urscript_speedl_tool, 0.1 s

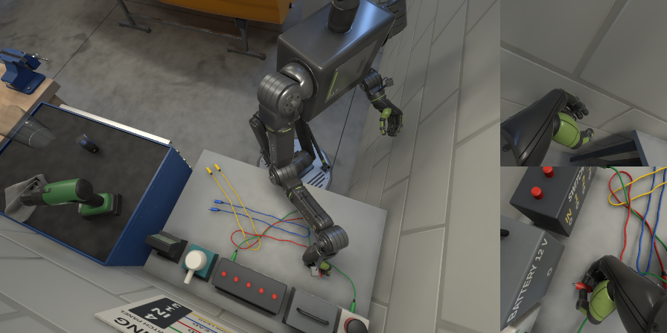R 180 918 -29, 39 71 -59, -71 64 29, 2, tips 17 34 106, 19 57 108, 7 45 63, -11 43 55, -22 42 51. L 505 874 495, -13 45 -89, -98 -19 5, 27, tips 15 -26 124, 21 -68 126, 4 -68 126, -12 -68 122, -28 -71 109. Base. Camera 954, -7 92 38, 100 7 0

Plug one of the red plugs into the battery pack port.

speedl(in_tool([0.066, 0.012, 0.042, -0.12, -0.32, 0.30]), a=5) # right
rq_move(255) # right
set_thumb([0.000, 0.000, 0.000]) # right
set_index([0.000, 0.000, 0.000]) # right
set_middle([0.000, 0.000, 0.000]) # right
set_ring([0.000, 0.000, 0.000]) # right
set_little([0.000, 0.000, 0.000]) # right
speedl(in_tool([0.000, 0.000, 0.000, 0.00, 0.00, 0.00]), a=5) # left
rq_move(184) # left
set_thumb([0.000, 0.000, 0.000]) # left
set_index([0.000, 0.000, 0.000]) # left
set_middle([0.000, 0.000, 0.000]) # left
set_ring([0.000, 0.000, 0.000]) # left
set_little([0.000, 0.000, 0.000]) # left
set_base([0.000, 0.000, 0.00])
